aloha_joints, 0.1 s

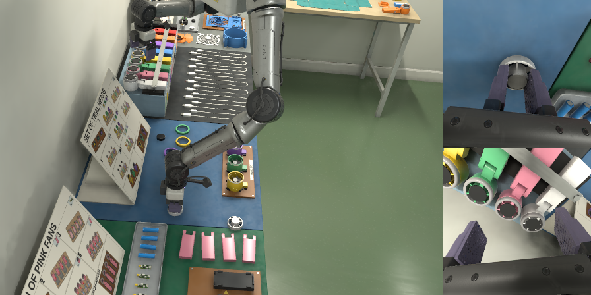R joints -40 6 0 140 0 -100 0, 150 -261 247, 0 -7 -100, -7 99 -7, 94. L joints 19 37 -59 68 45 -55 -8, 387 332 26, 0 0 -100, 62 78 0, 26. Torso joints 640. Base. Camera 1015 1210 1182, -52 -57 -64, -78 62 9
[0.333, 0.651, -1.034, 1.193, 0.781, -0.954, -0.145, 0.27, -0.698, 0.105, -0.004, 2.452, 0.004, -1.753, 0.001, 1.00, 0.640, 0.000, 0.000, 0.000]

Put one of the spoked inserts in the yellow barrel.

[0.332, 0.664, -1.031, 1.221, 0.779, -0.968, -0.130, 0.00, -0.698, 0.105, -0.004, 2.451, 0.004, -1.752, 0.001, 1.00, 0.640, 0.000, 0.000, 0.000]
